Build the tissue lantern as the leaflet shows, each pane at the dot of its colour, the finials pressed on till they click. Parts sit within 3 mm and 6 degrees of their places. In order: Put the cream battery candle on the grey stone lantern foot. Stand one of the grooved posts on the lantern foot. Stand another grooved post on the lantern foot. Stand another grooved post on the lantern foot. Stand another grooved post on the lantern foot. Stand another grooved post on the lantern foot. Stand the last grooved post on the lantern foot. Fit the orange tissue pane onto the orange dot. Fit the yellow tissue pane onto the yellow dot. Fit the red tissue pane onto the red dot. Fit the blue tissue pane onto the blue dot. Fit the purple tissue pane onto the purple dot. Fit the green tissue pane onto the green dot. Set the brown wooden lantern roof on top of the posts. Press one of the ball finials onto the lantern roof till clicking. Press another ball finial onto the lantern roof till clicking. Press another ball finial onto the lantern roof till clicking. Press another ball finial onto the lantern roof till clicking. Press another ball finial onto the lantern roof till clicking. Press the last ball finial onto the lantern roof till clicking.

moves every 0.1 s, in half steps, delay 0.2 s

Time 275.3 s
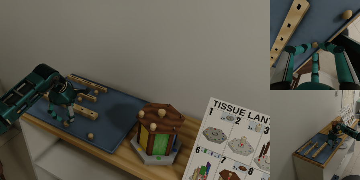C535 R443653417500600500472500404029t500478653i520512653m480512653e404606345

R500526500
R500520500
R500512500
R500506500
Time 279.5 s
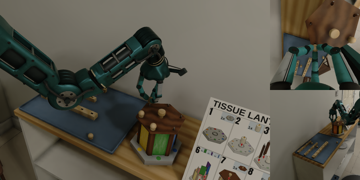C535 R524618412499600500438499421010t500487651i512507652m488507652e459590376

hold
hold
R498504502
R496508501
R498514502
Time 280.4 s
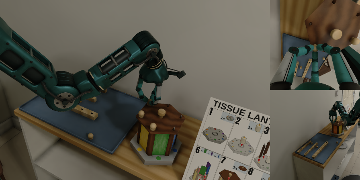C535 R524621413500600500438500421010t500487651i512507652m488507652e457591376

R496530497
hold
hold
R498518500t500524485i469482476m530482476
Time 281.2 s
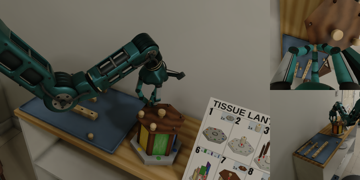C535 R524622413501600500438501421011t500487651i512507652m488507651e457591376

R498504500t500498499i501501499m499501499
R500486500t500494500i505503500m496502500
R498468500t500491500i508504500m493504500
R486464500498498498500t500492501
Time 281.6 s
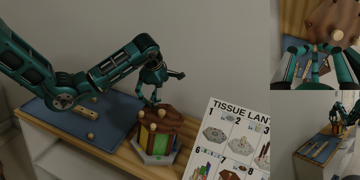C535 R524622413500600500438500421017t500484651i515508652m485508652e457591376

R466474501498494498500t500496501i504502501m496502501
R435498501496488497500m498501501
R411522498495484495500t500501501i499499501m501499501
R398546492496484497500t500503499i496498498m504498498
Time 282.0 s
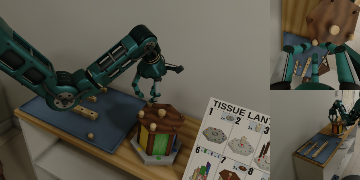C535 R519616413502600499441500419033t500475652i522513652m479512652e454593376

R395562486498486500500t500509497i488493495m512493495
R398570478502490502500t500501500i499499500m501500500
R401576475503490504500
R407580473503492504500
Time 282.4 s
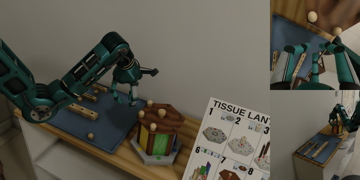C535 R497626411504600497450500413020t500480651i516509650m485509650e433603368

R413580474501494504500m497502501
R426572478501496504500
R442562482
R465548487
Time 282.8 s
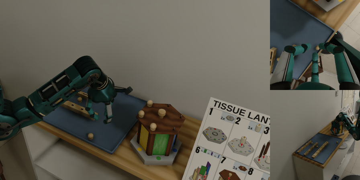C535 R479641406502600499455500411028t500477652i519511652m481511652e416607360

R485534494
R494520497
hold
hold
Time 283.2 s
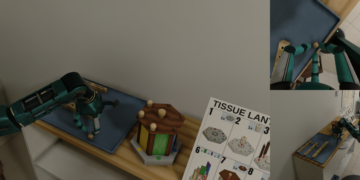C535 R470653403500600500455500411029t500477652i519511652m480511652e406607354

hold
hold
R500512500
R500524500
R500526500
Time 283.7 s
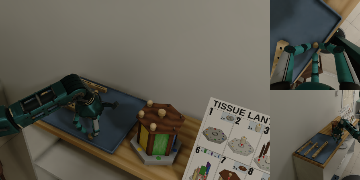C535 R470653403501600500455500411029t500477652i519511652m480511652e406607354

R500522500
R500514500
hold
hold
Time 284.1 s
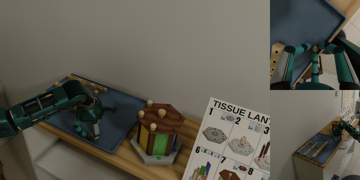C535 R470659403500600500455500411029t500477652i519511652m480511652e406606353

Rt500503500i498499500m502499500
Rt500505500i496497500m504498500
Rt500505500
Rt500505500i495497500m504498500
Rt500505500i495497500m504498500
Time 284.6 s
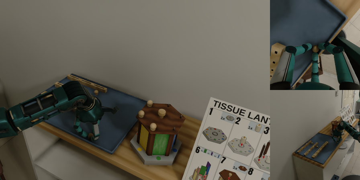C535 R470659403500600500455500411023t500481652i517510653m482510652e406606353

Rt500505500i495497500m504498500
Rt500501499i498499499m501499499
Rt500513493i483490489m517490490
R500502500t500525484i469482474m531482476
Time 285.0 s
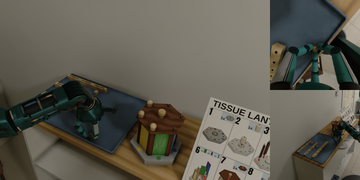C535 R470658403501600500455500411016t500485653i514508654m485509653e406606353

Rt500533477i461477462m539477464
Ri462478464m538478465
Rt500531478
hold
hold
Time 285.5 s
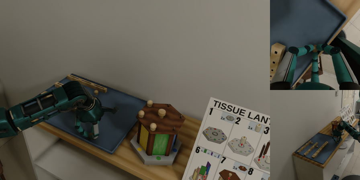C535 R470659403500600500455500411011t500487651i512507651m487507651e406606353

R500480500
R502456500
R522436503500502500500
R543422508500504502500
R569414513500508502500
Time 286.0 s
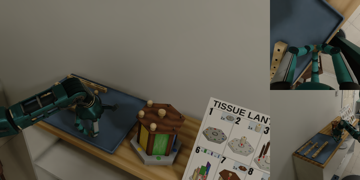C535 R471654403501600500455500411011t500487651i512507651m487507651e406607354

R584412517500510500500
R595414517500512500500
R597416517500512500500
R599420515498514498500
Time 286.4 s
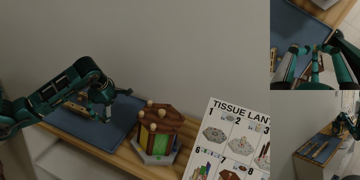C535 R484636405500600500451500413011t500487651i512507651m487507651e422606362

R603424516498514498500
R609434517500516500500
R615446515500518500500
R619468516500520500500
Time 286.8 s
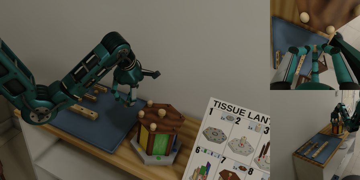C535 R506619409501600500442500418011t500487651i512507651m487507651e445598372

R617490514500520500500
R597512511500518500500
R573526510500514498500
R542532506503508496500
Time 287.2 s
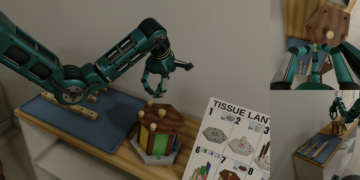C535 R534612412499600499430498429011t500487651i512507651m487507651e468582379

R518532502
R504522501
R500508500500500498500
hold
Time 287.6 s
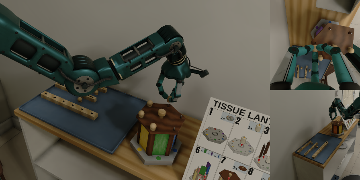C535 R542617413499600500426499432011t500487651i512507651m487507651e470579379

hold
hold
R498504500
R498510498
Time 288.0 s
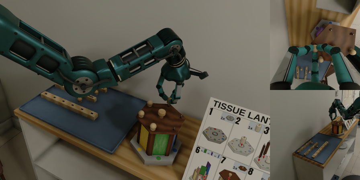C535 R542618413500600500426500433011t500487651i512507651m487507651e470580379

R500516498
R500520498
R500522500
R498524500
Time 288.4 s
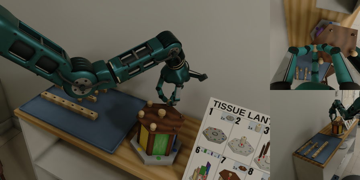C535 R542621413500600500426500432011t500487651i512507651m487507651e469581379

R496526499
R496528499
R496528499t500530479i463479466m537478465
hold
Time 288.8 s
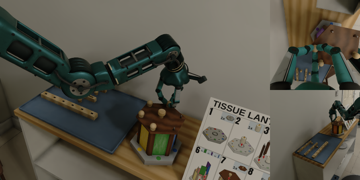C535 R542622413501600501426502433011t500487651i512507651m487508651e469581378

hold
R496516499t500517491i478487486m521488486
R498506500t500501500i499500500m501500500
R500504500t500499500i501500500m499500500
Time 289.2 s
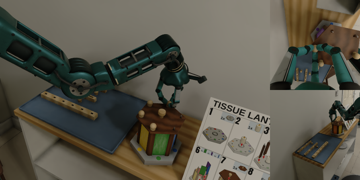C535 R542622413501600501426502433011t500487651i512507651m487507651e469581378

Rt500499500i501501500m499500500
Rt500498499i501501499m499500499
R498502500i501501500m499501500
R498484500t500492500i507504500m494504500
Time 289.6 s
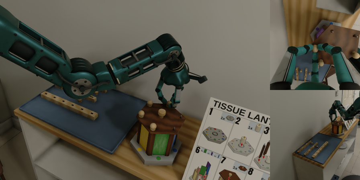C535 R542622413500600500426500433016t500485652i514508652m485509652e469581378

R498464502t500490501i508505501m492504501
R486458512500494500500t500493501i506504501m495503501
R466464526498484502500t500499501i501501501m500500501
R440482544496472501500
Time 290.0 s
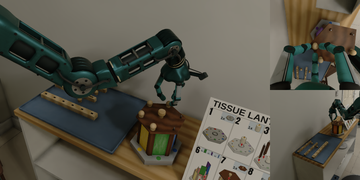C535 R541618413500600500427500432031t500476652i520512652m479512652e469581379

R415502561496462501500
R400522565498456502500
R396532565498454502500
R393538560500454502500
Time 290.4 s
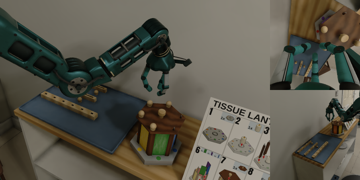C535 R524616425500600498448498415030t500477652i520512653m480511653e462585384

R392542554499456504500
R392546550499456504500
R392548550501456504500
R391548548502458502500
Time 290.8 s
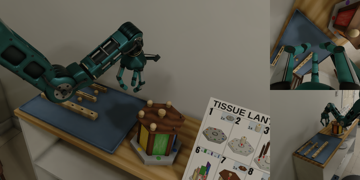C535 R501625438500600497479497402029t500477652i520512653m480511653e449593386

R391548546502458502500
R389548544502458502500
R389550542502458502500
R392550540504458501500
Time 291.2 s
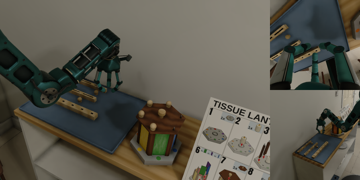C535 R477636448500600497512497401029t500477652i520512653m480511653e437598385

R396552537504460501500
R411550530504466501500
R430544523504474501500
R456538514502484502500
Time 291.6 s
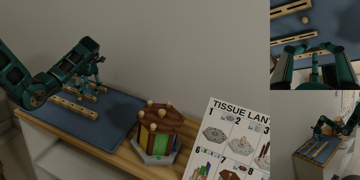C535 R457645455500600499537498407029t500477652i520512653m480511653e430600385

R479530507
R494516503502498500500
hold
hold
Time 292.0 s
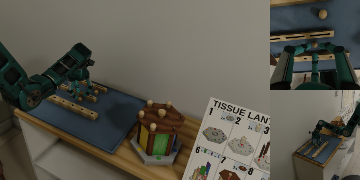C535 R448653458500600499547500411029t500477652i520512653m480511653e426601384

hold
hold
R500512500
R500524500
R500526500
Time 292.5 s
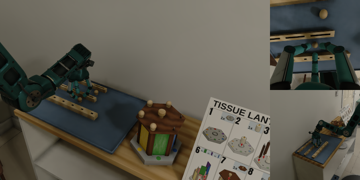C535 R448653458500600500547500412029t500477652i520512653m480511653e426601384

R500520500
R500512500
R500506500
hold
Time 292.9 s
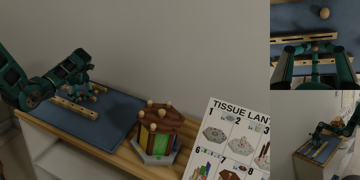C535 R448658458500600500547500412029t500477652i520512653m480511653e426601384

hold
Rt500503500i497498500m503498500
Rt500505500i495497500m505497500
Rt500505500
Rt500505500i495497500m505497500
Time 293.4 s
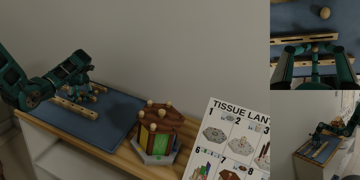C535 R448659458500600500547500412025t500479653i518510653m482510653e426601384

Rt500505500i495497500m505497500
Rt500505500i495497500m505497500
Rt500506497i491495495m509495495
Rt500519489i475486482m524486482
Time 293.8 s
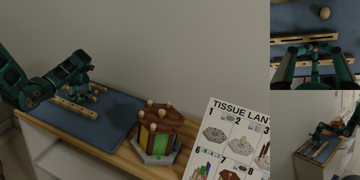C535 R448658458500600500547500412016t500484653i514508654m486508653e426601384

Rt500530479i463479466m536479466
Rt500533476i461478462m539478462
Rt500531477i462478463m538478464
Rt500531478
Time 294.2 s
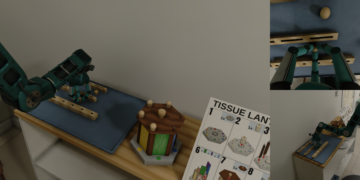C535 R448659458500600500547500412011t500486651i512507652m488507652e426601384

hold
Rt500530479
hold
R500498500
R500480500
R504460499
